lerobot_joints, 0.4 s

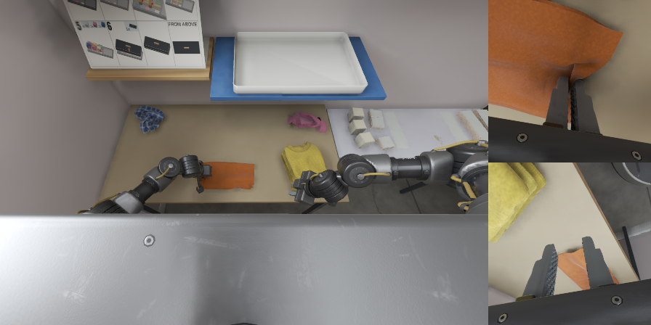R joints 51 46 -104 122 -34 -50 65, 341 -193 911, 26 26 -93, -93 34 -16, 30. L joints 15 21 -41 79 -34 -58 75, 460 196 776, 26 -4 -97, -2 100 -5, 6. Torso joints 942. Base. Head 0 64. Camera 112 0 1617, 44 0 -90, 0 -100 0
{"right_j1.pos": 51.1, "right_j2.pos": 46.4, "right_j3.pos": -104.1, "right_j4.pos": 122.4, "right_j5.pos": -34.1, "right_j6.pos": -49.6, "right_j7.pos": 64.8, "right_grip.pos": 27, "left_j1.pos": 14.9, "left_j2.pos": 21.1, "left_j3.pos": -41.1, "left_j4.pos": 78.6, "left_j5.pos": -34.3, "left_j6.pos": -58.0, "left_j7.pos": 75.2, "left_grip.pos": 5, "t1.pos": 942.2, "forward.pos": 0.0, "left.pos": 0.0, "turn_left.pos": 0.0, "pan.pos": 0.1, "tilt.pos": 63.9}

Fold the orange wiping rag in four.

{"right_j1.pos": 51.2, "right_j2.pos": 46.5, "right_j3.pos": -104.1, "right_j4.pos": 122.3, "right_j5.pos": -34.1, "right_j6.pos": -49.5, "right_j7.pos": 64.8, "right_grip.pos": 27, "left_j1.pos": 14.9, "left_j2.pos": 20.5, "left_j3.pos": -40.4, "left_j4.pos": 79.0, "left_j5.pos": -35.6, "left_j6.pos": -59.1, "left_j7.pos": 75.8, "left_grip.pos": 0, "t1.pos": 942.1, "forward.pos": -0.1, "left.pos": 0.0, "turn_left.pos": 0.0, "pan.pos": 0.1, "tilt.pos": 63.9}
